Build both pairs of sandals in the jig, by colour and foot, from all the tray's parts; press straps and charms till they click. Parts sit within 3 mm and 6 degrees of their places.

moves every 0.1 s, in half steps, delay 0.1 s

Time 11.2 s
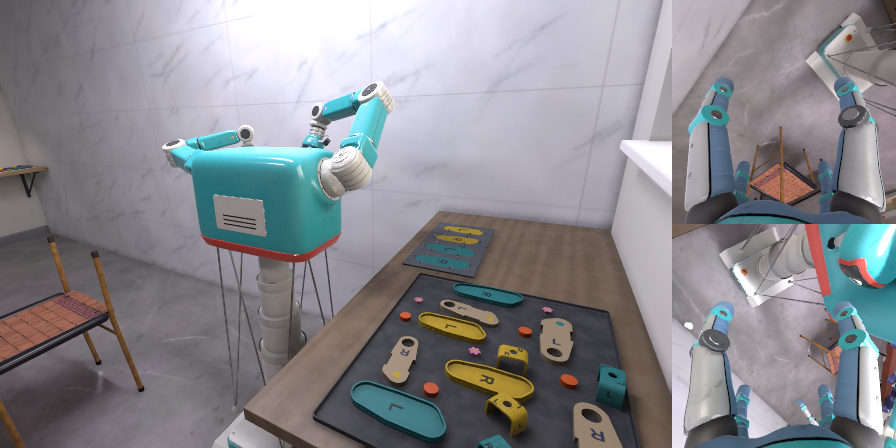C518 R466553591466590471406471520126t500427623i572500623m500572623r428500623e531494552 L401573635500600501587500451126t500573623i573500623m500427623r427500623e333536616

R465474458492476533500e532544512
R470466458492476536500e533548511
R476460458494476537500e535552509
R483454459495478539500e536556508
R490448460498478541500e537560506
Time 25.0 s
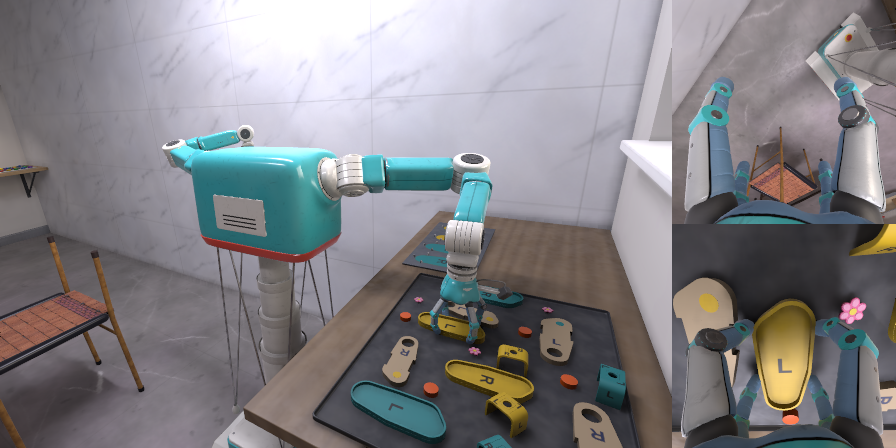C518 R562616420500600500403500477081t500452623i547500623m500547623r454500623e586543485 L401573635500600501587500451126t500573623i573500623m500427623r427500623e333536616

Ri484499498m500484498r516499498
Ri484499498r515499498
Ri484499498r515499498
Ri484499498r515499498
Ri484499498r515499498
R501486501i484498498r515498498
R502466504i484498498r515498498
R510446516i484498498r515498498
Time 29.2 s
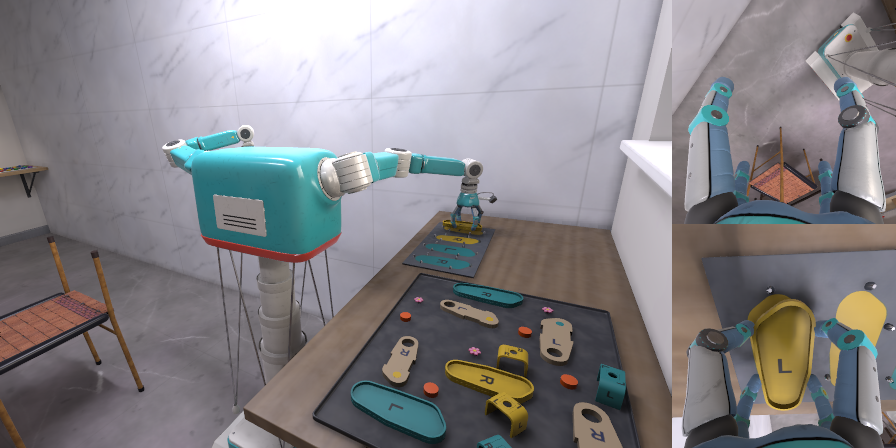C518 R619610572500600500402500479081t500452623i547500623m500547623r454500623e549546558 L401573635500600501587500451126t500573623i573500623m500427623r427500623e333536616

R501498501i484494498r515494498
R507498507i484494498r515494498
R510500506i484494498r515494498
R509502508i484494498r515494498
R506504505i484494498r515494498
R503504503i484494498r515494498
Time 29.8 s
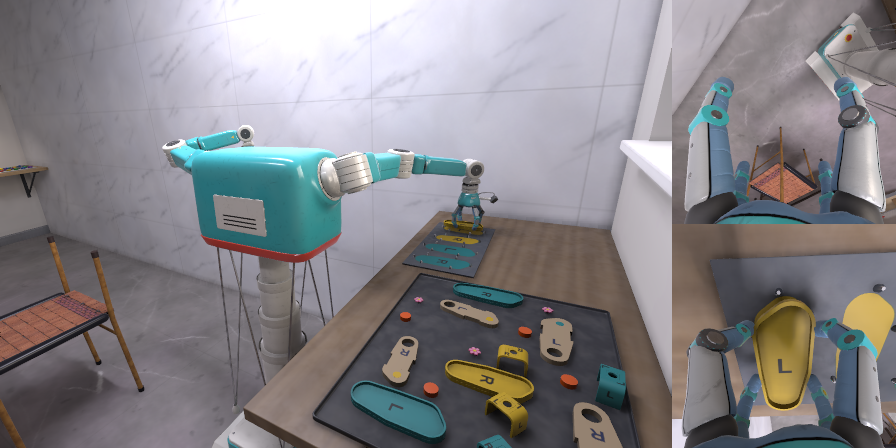C518 R621611574500600500402500479081t500452623i547500623m500547623r454500623e552546556 L401573635500600501587500451126t500573623i573500623m500427623r427500623e333536616

R503506500i484494498r515494498
R500510500i484494498m500488499r515494498
R499512499i484494498r515494498
R499510499i484494498r515494498
R499506499i484494498r515494498
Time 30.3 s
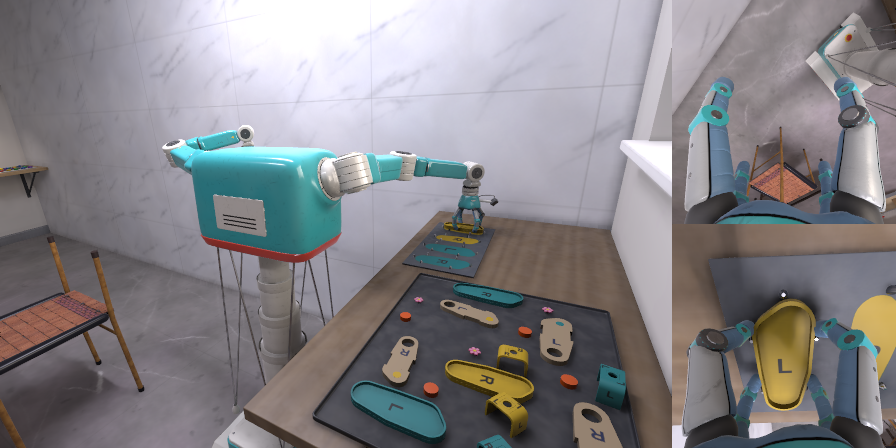C518 R622614575500600500402500479081t500452623i547500623m500547623r454500623e553549555 L401573635500600501587500451126t500573623i573500623m500427623r427500623e333536616

Ri484494498r515494498
Ri484494498r515494498
Ri484494498r515494498
Ri484494498r515494498
Ri484494498r515494498
Ri484494498r515494498
Ri484494498r515494498
Ri484494498r514494499
Rt500506500i492497500m500494500r507497500
R500496497t500501500i500500501m500500501r501500500
Rt500498500i501500500m500501500r499500500
Rt500497500i502500500m500502500r497500500
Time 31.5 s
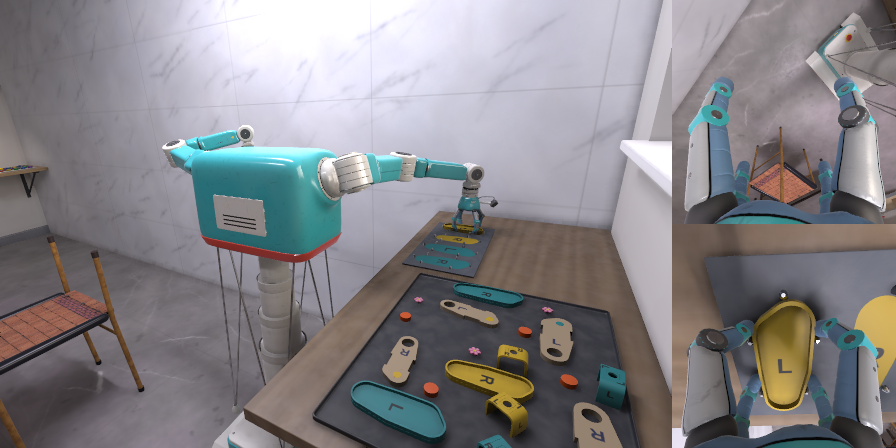C518 R622615575500600500402500479084t500451623i549500624m500549624r453500623e553549555 L401573635500600501587500451126t500573623i573500623m500427623r427500623e333536616

R500484500t500496500i503500500m500503500r496500500
R500464500t500492500i508500500m500508500r491500500
R499448499t500494500m500508500r491500500
R499442499m500505500r494500500
R499454499
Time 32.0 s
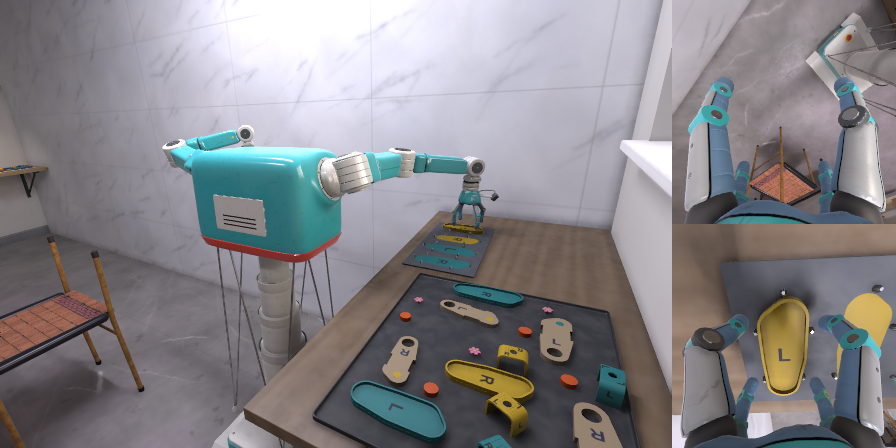C518 R622607575500600500402500479099t500443623i556500624m500556624r444500623e552545556 L401573635500600501587500451126t500573623i573500623m500427623r427500623e333536616

R500476497
hold
hold
hold
R500478500
R500458500
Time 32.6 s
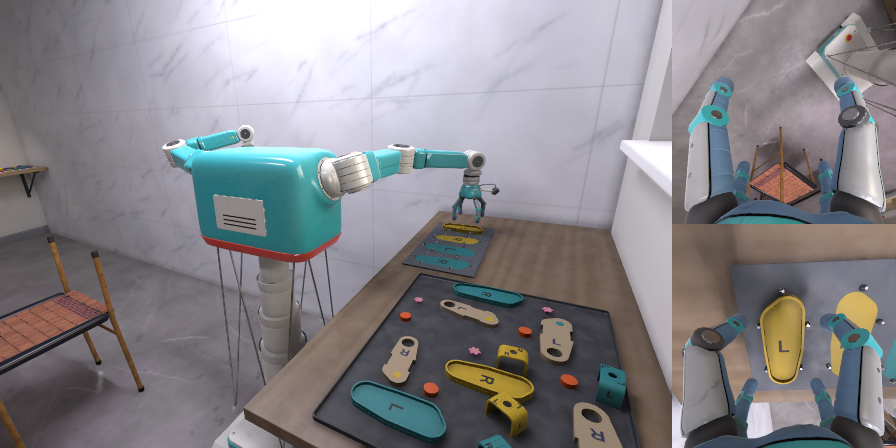C518 R622603575500600500402500479100t500443623i557500624m500556624r444500623e552542557 L401573635500600501587500451126t500573623i573500623m500427623r427500623e333536616

R499432499
R498418496
R499418499
R500428500
R500454500
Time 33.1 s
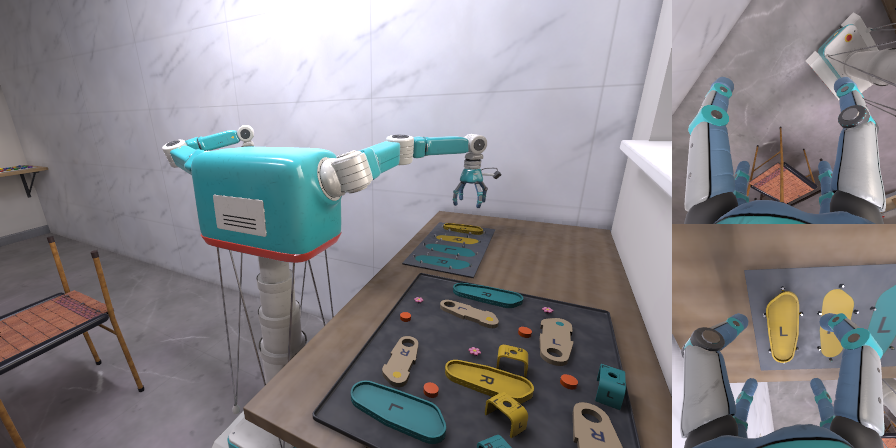C518 R622586575500600500402500479100t500443623i557500624m500556624r444500623e551533557 L401573635500600501587500451126t500573623i573500623m500427623r427500623e333536616

R500478497
hold
hold
R499496499
hold
hold
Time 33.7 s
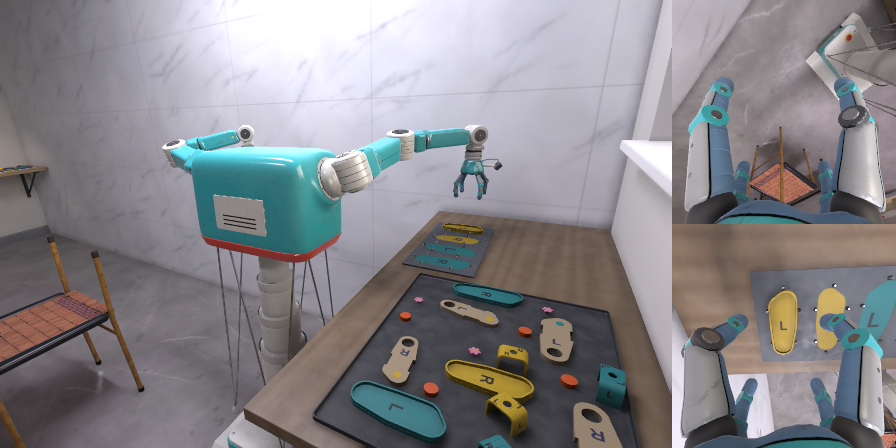C518 R622580575500600500402500479100t500443623i557500624m500556624r444500623e552530556 L401573635500600501587500451126t500573623i573500623m500427623r427500623e333536616

hold
R500498497
R502496491499500499500
R507494480496502499500
R513490464491506498500e504492493
R519486448488508495500e509488492
R521482434484510494500e512492492
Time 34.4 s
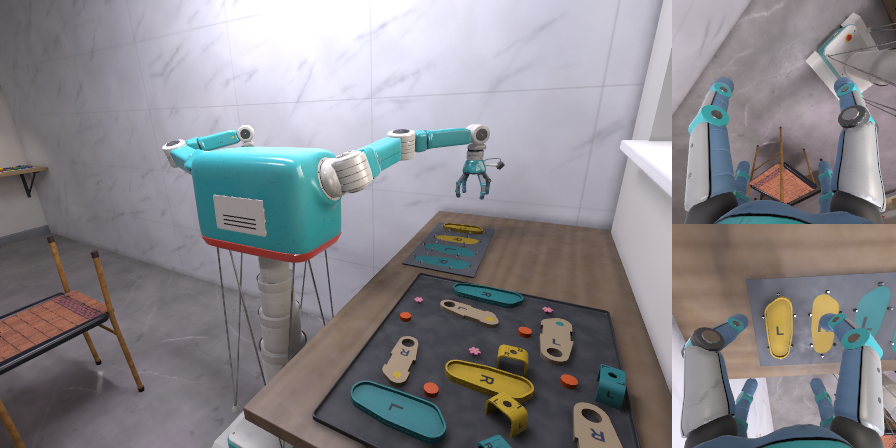C518 R624579569502600495402501481100t500443623i557500624m500556624r444500623e553529555 L401573635500600501587500451126t500573623i573500623m500427623r427500623e333536616

R525478418481514494500e512498489
R526476401477516493500e516494488
R528472383473516495500e520490480
R526466365470518495500e526492477
R523464344467520495500e528496474
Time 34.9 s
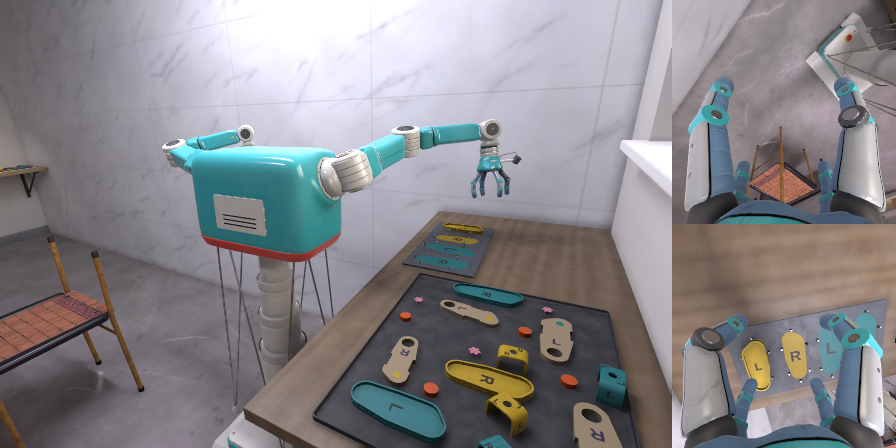C518 R631574547506597477400504492100t500443623i557500624m500556624r443500623e556527552 L401573635500600501587500451126t500573623i573500623m500427623r427500623e333536616

R520464323463518497500e531494468
R511466294459516501500e543498458
R500468265455514508500e549500445
R484472246454508516500e553504434
R465478237456502525500e552512426
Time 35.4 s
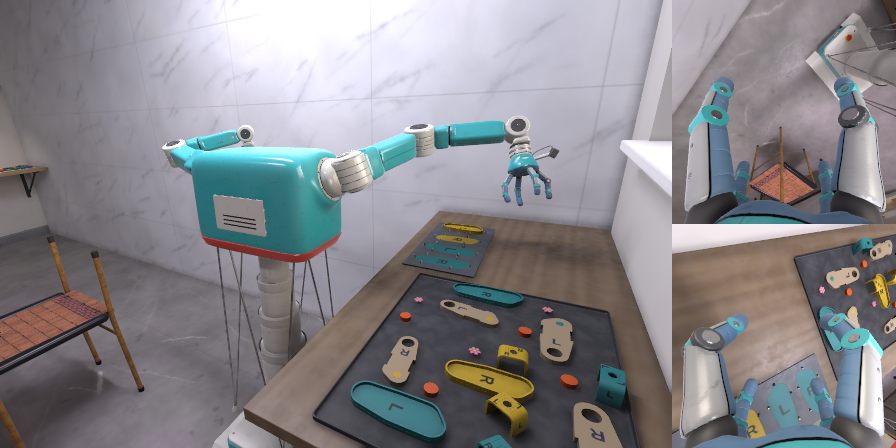C518 R637564488498580441400504507100t500443623i557500624m500556624r443500623e570526538 L401573635500600501587500451126t500573623i573500623m500427623r427500623e333536616

R443480239458496535500e550514419
R420478243462494543500e546514412
R397472251466492553500e542514404
R372464261473492564500e536514396
R349458273479490575500e527512393
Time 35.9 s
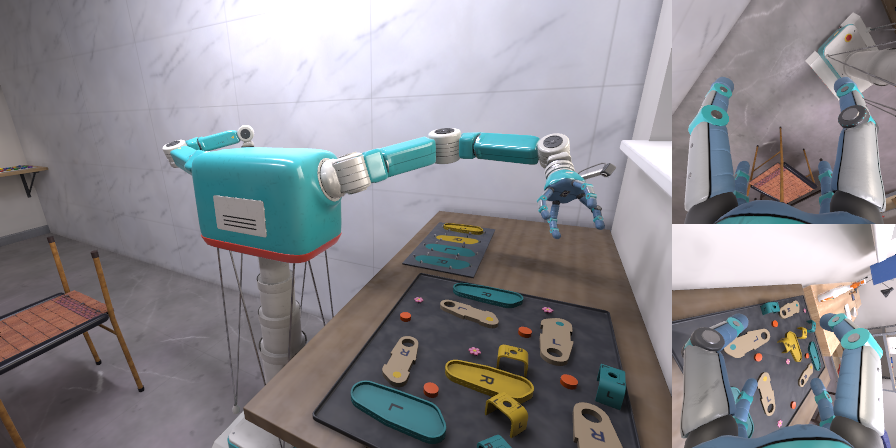C518 R621558425479553418404474508100t500443623i557500624m500556624r443500623e581528519 L401573635500600501587500451126t500573623i573500623m500427623r427500623e333536616

R333452294487488584500e520508387
R324448315495486597500e510502386
R334450343506482604500
R358458374516480605500
R385470404523478601500
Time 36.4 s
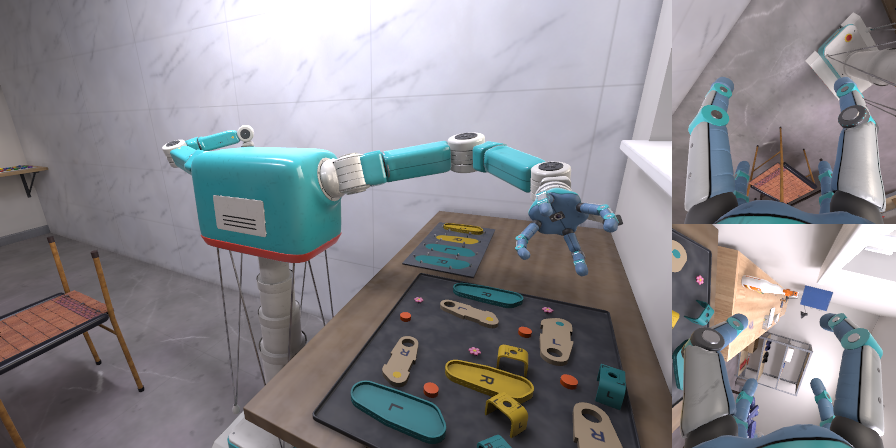C518 R575544367462514409462408502100t500443623i557500624m500556624r443500623e585530484 L401573635500600501587500451126t500573623i573500623m500427623r427500623e333536616

R416482426530474593500
R441494443535474587500
R461506457536474580500
R474514469537474573500
R484520478538474568500e493502475
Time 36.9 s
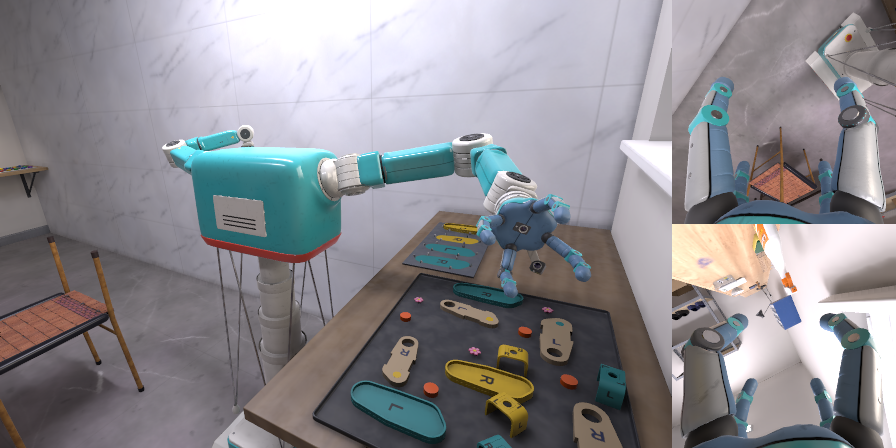C518 R558543349475513404544413477100t500443623i557500624m500556624r443500623e582527470 L401573635500600501587500451126t500573623i573500623m500427623r427500623e333536616

R488524487539474564500e494506479
R485528492542476561500e495504482
R486530498542478558500e495502485
R483530504543482554500e495502485
R479534511547482550500
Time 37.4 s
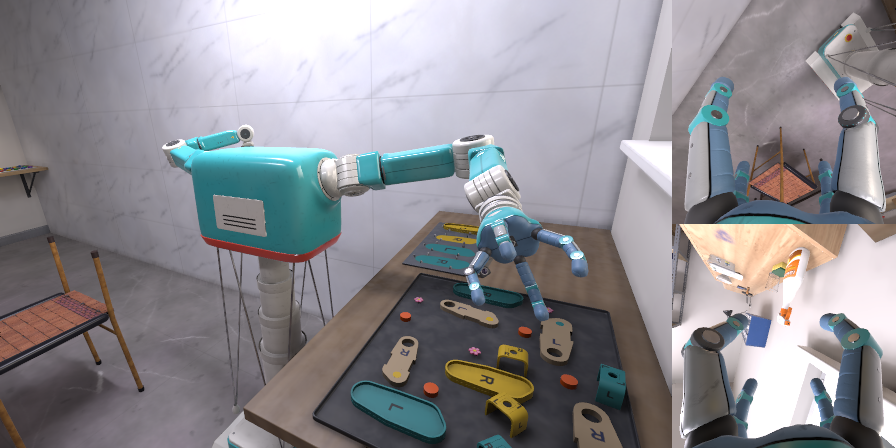C518 R554551347483535408588464470100t500443623i557500624m500556624r443500623e581529465 L401573635500600501587500451126t500573623i573500623m500427623r427500623e333536616

R477540517551482545500
R477548525556482542500
R485552532560482535500
R498552538561482522500
R510550540557482511500e487492478
